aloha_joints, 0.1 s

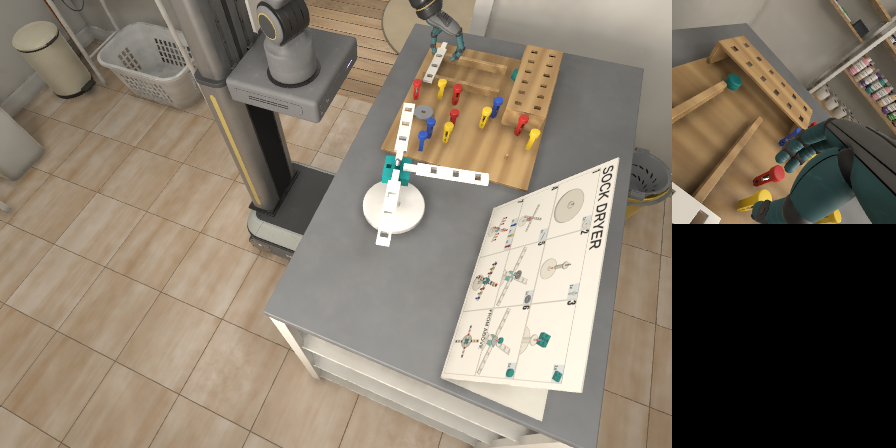R joints 20 9 51 128 -65 29 86, 437 150 988, 0 -1 -100, 100 -8 0, 41, tips 12 12 105, 18 66 105, 3 66 106. Torso joints 586. Base. Camera 595 -787 1717, -26 43 -87, 91 40 -7
[0.353, 0.150, 0.883, 2.233, -1.129, 0.510, 1.504, 0.51, 0.012, 0.012, 0.105, 0.018, 0.066, 0.105, 0.003, 0.066, 0.106, 0.586, 0.000, 0.000, 0.000]

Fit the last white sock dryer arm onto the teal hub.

[0.157, 0.367, 0.890, 2.196, -1.438, 0.668, 1.852, 0.51, 0.012, 0.012, 0.105, 0.018, 0.066, 0.105, 0.003, 0.066, 0.106, 0.587, 0.000, 0.000, 0.000]
